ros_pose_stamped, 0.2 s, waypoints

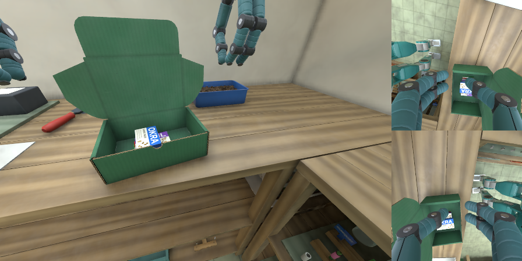R 440 -195 225, -8 9 -99, -100 0 8, 27, tips 0 -23 146, 12 22 146, -12 21 146. L 439 129 221, -8 -8 -99, 100 1 -8, 28, tips 0 23 146, 12 -22 146, -12 -22 147. Base. Head -21 34. Camera 191 -32 250, 77 -30 -56, -36 -93 0
right_pose: {position: {x: 0.4399, y: -0.1954, z: 0.2253}, orientation: {x: -0.703, y: 0.709, z: 0.061, w: 0.001}}
right_gripper: {position: 0.0272}
right_thumb: {thumb_x: 0.0000, thumb_y: -0.0228, thumb_z: 0.1456}
right_index: {index_x: 0.0115, index_y: 0.0217, index_z: 0.1463}
right_middle: {middle_x: -0.0115, middle_y: 0.0214, middle_z: 0.1462}
left_pose: {position: {x: 0.4390, y: 0.1292, z: 0.2209}, orientation: {x: 0.700, y: 0.712, z: -0.058, w: 0.000}}
left_gripper: {position: 0.0276}
left_thumb: {thumb_x: 0.0000, thumb_y: 0.0230, thumb_z: 0.1456}
left_index: {index_x: 0.0115, index_y: -0.0218, index_z: 0.1465}
left_middle: {middle_x: -0.0115, middle_y: -0.0216, middle_z: 0.1467}
base: {forward: 0.0000, left: 0.0000, turn_left: 0.000}
head: {pan: -0.370, tilt: 0.597}

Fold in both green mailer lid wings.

right_pose: {position: {x: 0.4711, y: -0.1940, z: 0.2303}, orientation: {x: -0.704, y: 0.708, z: 0.057, w: 0.008}}
right_gripper: {position: 0.0278}
right_thumb: {thumb_x: 0.0000, thumb_y: -0.0226, thumb_z: 0.1452}
right_index: {index_x: 0.0115, index_y: 0.0220, index_z: 0.1462}
right_middle: {middle_x: -0.0115, middle_y: 0.0221, middle_z: 0.1461}
left_pose: {position: {x: 0.4689, y: 0.1273, z: 0.2264}, orientation: {x: 0.696, y: 0.716, z: -0.054, w: 0.006}}
left_gripper: {position: 0.0280}
left_thumb: {thumb_x: 0.0000, thumb_y: 0.0231, thumb_z: 0.1451}
left_index: {index_x: 0.0115, index_y: -0.0221, index_z: 0.1465}
left_middle: {middle_x: -0.0115, middle_y: -0.0220, middle_z: 0.1468}
base: {forward: 0.0000, left: 0.0001, turn_left: 0.000}
